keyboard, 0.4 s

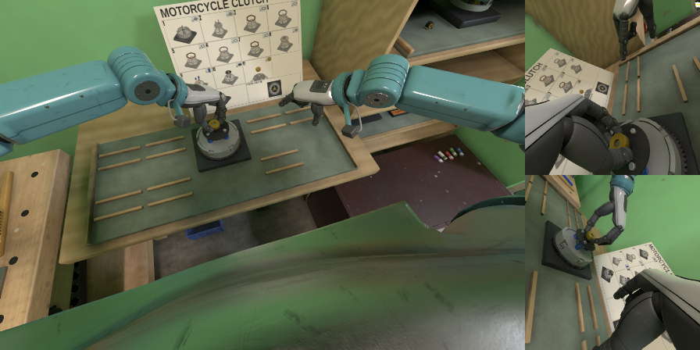R 99 406 403, -10 95 30, -87 -23 44, 64, tips 15 -7 124, 15 100 125, 7 44 74. L -134 416 375, 0 100 0, -61 0 -79, 20, tips 21 -29 124, 24 -65 125, 6 -63 124. Base. Camera 531, 0 89 46, 100 0 0

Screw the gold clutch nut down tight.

L> z2 thumb 6 30 12 index 2 -16 5 middle 0 -12 5
